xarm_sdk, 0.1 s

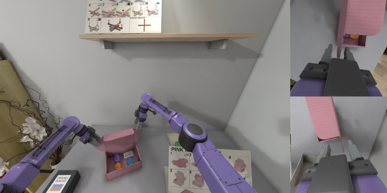R 675 -128 1052, -3 36 -93, 100 1 -2, 58. L 670 141 982, -2 -52 -85, -100 -1 4, 40. Base. Camera 139 -26 1539, 87 -26 -43, -29 -96 0
right.set_servo_cartesian([675.4, -128.4, 1052.5, -178.6, -20.8, 90.2])
right.set_gripper_position(527)
left.set_servo_cartesian([670.0, 140.5, 982.1, 177.6, -31.5, -88.0])
left.set_gripper_position(366)
base.move(0.0, 0.0, 0.0)

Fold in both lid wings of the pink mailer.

right.set_servo_cartesian([675.5, -168.5, 1020.9, -178.0, -21.2, 89.9])
left.set_servo_cartesian([669.0, 157.5, 984.0, 177.9, -25.3, -88.4])
